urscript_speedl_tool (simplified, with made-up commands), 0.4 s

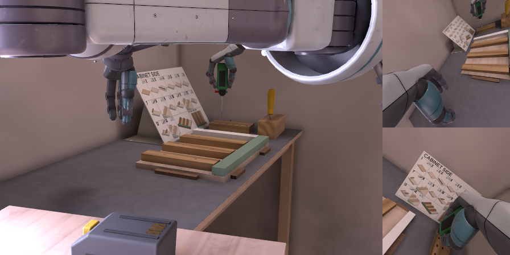R 125 194 1732, 2 100 4, -89 0 45, 38, tips 15 28 152, 30 82 154, 6 90 155. L -170 194 1036, 0 100 0, 38 0 -93, 60, tips 21 -18 154, 29 -98 155, 6 -98 154. Base. Camera 1259, 0 21 98, 100 0 0

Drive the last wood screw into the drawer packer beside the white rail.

right: speedl(in_tool([-0.232, 0.008, 0.033, -0.01, -0.02, -0.01]), a=5)
right: rq_move(206)
right: set_thumb([-0.004, 0.000, 0.000])
right: set_index([0.000, 0.000, 0.000])
right: set_middle([0.000, 0.000, 0.000])
left: speedl(in_tool([0.000, 0.000, 0.000, 0.00, 0.00, 0.00]), a=5)
left: rq_move(128)
left: set_thumb([0.000, 0.000, 0.000])
left: set_index([0.000, 0.000, 0.000])
left: set_middle([0.000, 0.000, 0.000])
set_base([0.000, 0.000, 0.000])
